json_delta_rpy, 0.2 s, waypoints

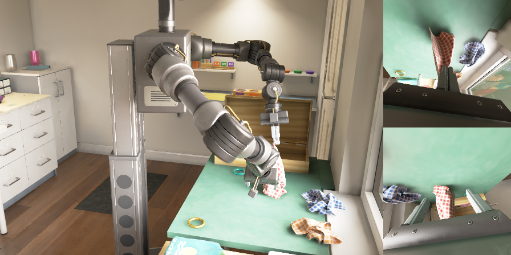R 413 -189 109, 14 67 -73, -98 21 0, 90. L 490 0 213, 9 -41 -91, 97 -17 17, 2. Base. Camera 209 -1473 742, -4 95 -31, 100 4 1

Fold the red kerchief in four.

{"right": {"position": {"x": 0.2, "y": 7.7, "z": 2.5}, "rotation": {"roll": -4.8, "pitch": 1.2, "yaw": -0.1}}, "left": {"position": {"x": 3.4, "y": 13.6, "z": -21.2}, "rotation": {"roll": -0.4, "pitch": 2.5, "yaw": -0.5}, "grip": 0.03}, "base": {"forward": -0.2, "left": 0.0, "turn_left": 0.0}}
